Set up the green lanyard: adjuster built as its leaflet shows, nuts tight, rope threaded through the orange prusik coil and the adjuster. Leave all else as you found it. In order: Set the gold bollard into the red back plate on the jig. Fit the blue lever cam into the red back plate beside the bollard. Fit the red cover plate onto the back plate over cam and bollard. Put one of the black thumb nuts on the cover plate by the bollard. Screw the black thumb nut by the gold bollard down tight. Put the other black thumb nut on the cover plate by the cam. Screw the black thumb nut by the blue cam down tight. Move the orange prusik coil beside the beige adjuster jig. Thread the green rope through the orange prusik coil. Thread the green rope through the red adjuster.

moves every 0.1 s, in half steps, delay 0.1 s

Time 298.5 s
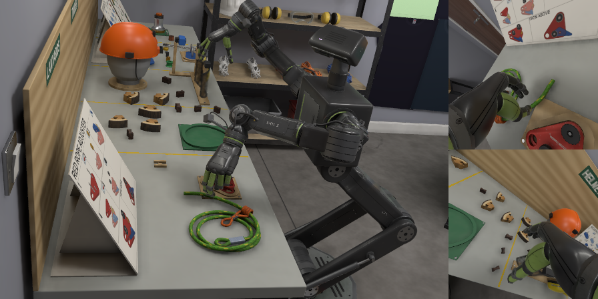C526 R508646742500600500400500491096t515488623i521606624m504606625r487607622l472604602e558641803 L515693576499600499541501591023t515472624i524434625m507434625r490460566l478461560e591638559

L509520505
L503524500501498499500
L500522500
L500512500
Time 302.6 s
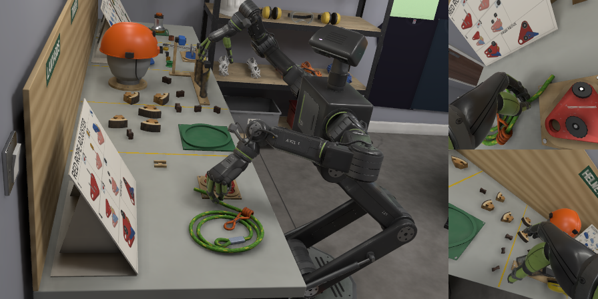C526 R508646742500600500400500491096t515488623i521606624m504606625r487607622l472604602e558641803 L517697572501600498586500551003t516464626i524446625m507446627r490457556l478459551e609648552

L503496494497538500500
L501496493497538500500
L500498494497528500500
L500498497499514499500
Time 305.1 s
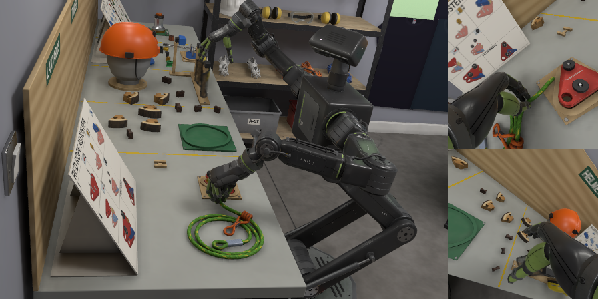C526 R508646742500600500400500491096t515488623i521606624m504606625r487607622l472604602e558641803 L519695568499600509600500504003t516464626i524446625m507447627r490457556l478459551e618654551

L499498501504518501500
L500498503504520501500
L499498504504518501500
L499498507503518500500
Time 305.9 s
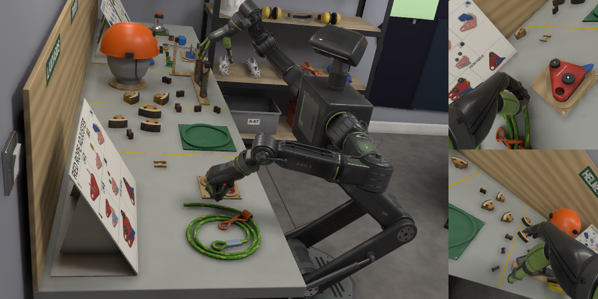C526 R508646742500600500400500491096t515488623i521606624m504606625r487607622l472604602e558641803 L518696571502599512598501479000t516457624i523448624m506452625r490457556l478459551e615652551

L498502523497508500500e492498500
L498502523497504500500m500504497
L498500523496502502500
L498500523494502500500
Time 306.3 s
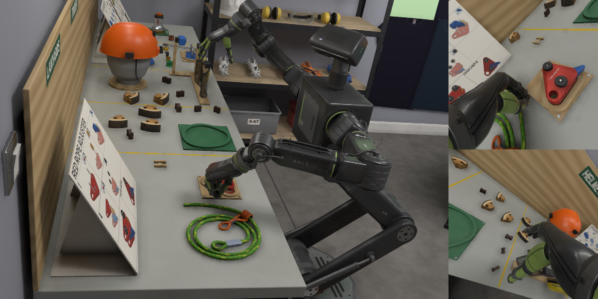C526 R508646742500600500400500491096t515488623i521606624m504606625r487607622l472604602e558641803 L517696576502600509597500475000t516456624i523448625m507451625r490457556l478459551e614652551

L498500523494500500500t499497499i500501500m499501499r500499499l500499499
L498500523496498502500t499498499r500500501l500500501
L498498523496498502500t500498499i500501500m499501500r500501502l501501502
L498498523496500502500r500502503l501501503
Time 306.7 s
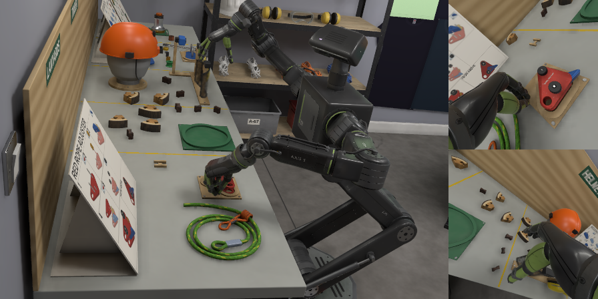C526 R508646742500600500400500491096t515488623i521606624m504606625r487607622l472604602e558641803 L517697580501600506597500476000t516457624i524447625m506450625r490457557l478459552e613651551

L498498517496500502500r500501503l501501503
Lt499496499m500502499
hold
L501498501r500500501
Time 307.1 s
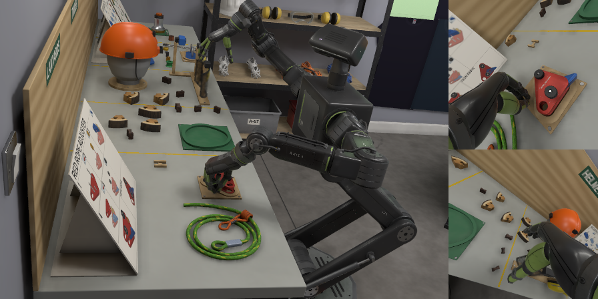C526 R508646742500600500400500491096t515488623i521606624m504606625r487607622l472604602e558641803 L516697583501600504597500476000t516457624i524447625m506450625r490458560l479460554e612651551

Lm500501499
L500490494500484500500t499498499i500500499m500500499l500500501
L499474480499456499500t499505500i500495500m500494500r500500502l500500502
L497470473499436499500t499512500i500490500m500487500r500502504l500501504
L496482475499428499500t499514500i500489500m500486500l500501504
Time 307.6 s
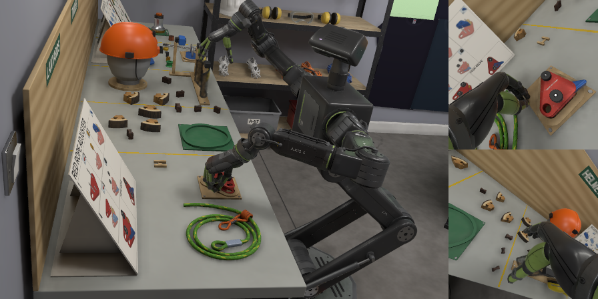C526 R508646742500600500400500491096t515488623i521606624m504606625r487607622l472604602e558641803 L516693579500600504600500503002t515461624i524443625m506445625r490459562l479460556e612650552

L495494479499426499500i500492500r500501503e481474507
L492500479497424497500r500500502
L493502478497424497500
L493504478497424497500
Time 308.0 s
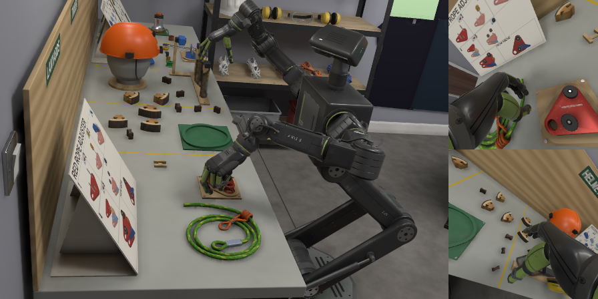C526 R508646742500600500400500491096t515488623i521606624m504606625r487607622l472604602e558641803 L515692574499600502584500555021t515471624i524435625m506435625r490460566l478461559e606644553

L494502476497424497500
L494502476498426496500e439466526
L495502479498426496500e438466530
L495500479498426496500e437474532
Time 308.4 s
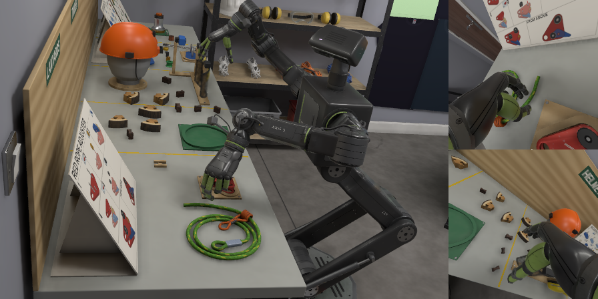C526 R508646742500600500400500491096t515488623i521606624m504606625r487607622l472604602e558641803 L513693569499600500543500590022t515472624i524435625m506435625r490460566l478461559e594638558

L496502483500442497500
L498500493499472499500
L501498499500492500500
hold
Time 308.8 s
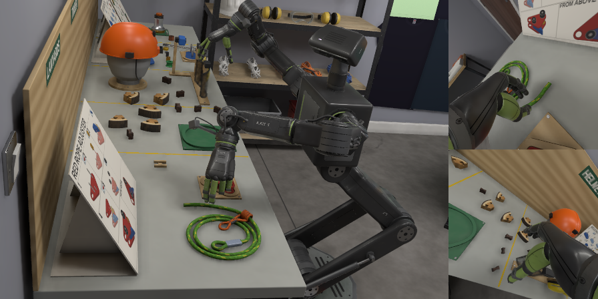C526 R508646742500600500400500491096t515488623i521606624m504606625r487607622l472604602e558641803 L512693567500600500517500599022t515472624i524435625m506435625r490460566l478461559e588636561

L503498500500500500500
L510502501497506500500
L525508499493516502500
L531516498492518503500
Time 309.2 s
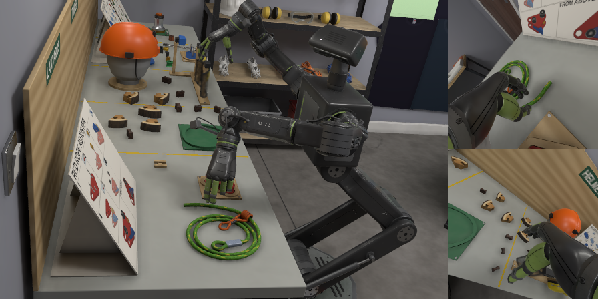C526 R508646742500600500400500491096t515488623i521606624m504606625r487607622l472604602e558641803 L515694567500600498522502597022t515472624i524435625m506435625r490460566l478461559e590637560

L527524500493514502500
L516524501497510500500
hold
hold
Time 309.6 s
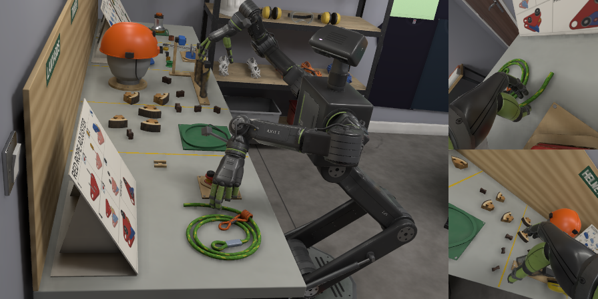C526 R508646742500600500400500491096t515488623i521606624m504606625r487607622l472604602e558641803 L518699566499600495530505595022t515472624i524435625m506435625r490460566l478461559e594640558

hold
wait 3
L503502500
L503506500
L501508501
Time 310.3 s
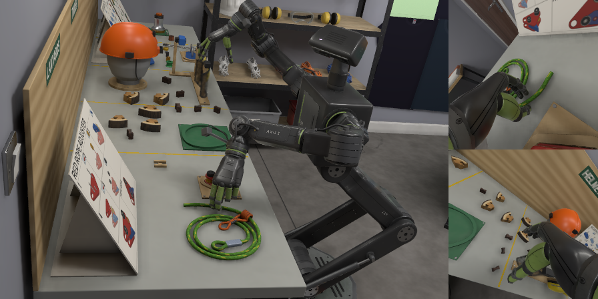C526 R508646742500600500400500491096t515488623i521606624m504606625r487607622l472604602e558641803 L518699566499600495530505595022t515472624i524435625m506435625r490460566l478461559e594640557

L500508500
L500508500499500501500
L501498501500500500500
L501498499
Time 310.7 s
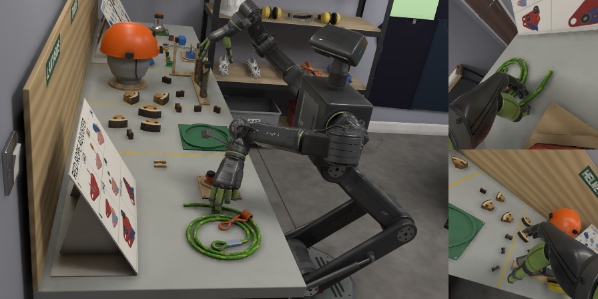C526 R508646742500600500400500491096t515488623i521606624m504606625r487607622l472604602e558641803 L518700567498600495529505595022t514472624i524435625m506435625r490460566l478461559e594640557

hold
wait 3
Lt500497500i500502500m500503500
Lt500496500i500504500m500504500
L503498500499498501500m500504500
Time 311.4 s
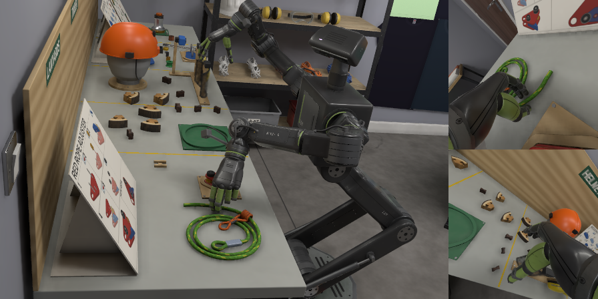C526 R508646742500600500400500491096t515488623i521606624m504606625r487607622l472604602e558641803 L518700566499600495530505595019t515470624i524436625m506436625r490460566l478461559e594640557

Lt500496500i500504500m500504500
L501498501500500500500i500504500m500504500
Lt500497500i500504500m500504500
L500498500t500497500i500504500m500504500
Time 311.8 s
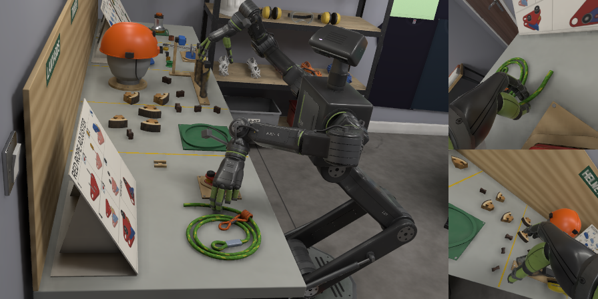C526 R508646742500600500400500491096t515488623i521606624m504606625r487607622l472604602e558641803 L518700567498600495529505596010t515466624i524441625m506441625r490460566l478461559e594640557

Lt500496500i500505500m500505500
Li500505500m500505500
Lt500494500i500506500m500506500
Lt500498499i500507499m500507499
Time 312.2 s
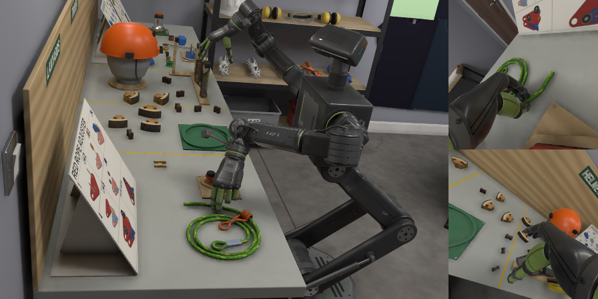C526 R508646742500600500400500491096t515488623i521606624m504606625r487607622l472604602e558641803 L518700566498600495529505596007t515467625i524444626m506444626r490460566l478461559e594640557

Lt500498499m500508499
Lt500493498i499503499m500505498
Lt501484496i498505498m499506496r500500499l501500499
Lt501477493i497508496m499508494r500500497l501500497
